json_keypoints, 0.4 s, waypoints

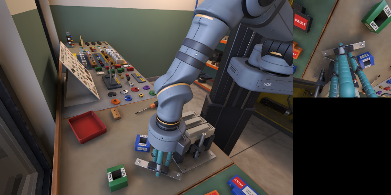R 415 -388 885, -1 0 -100, 35 -94 0, 36. Base. Camera 712 -408 1345, -83 -11 -54, -16 99 4
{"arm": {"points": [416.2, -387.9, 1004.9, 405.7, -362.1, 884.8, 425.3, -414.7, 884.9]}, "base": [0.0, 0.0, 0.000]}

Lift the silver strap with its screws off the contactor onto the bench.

{"arm": {"points": [414.0, -387.5, 990.9, 407.3, -368.9, 870.6, 421.8, -408.6, 871.1]}, "base": [0.4, 0.3, 0.000]}
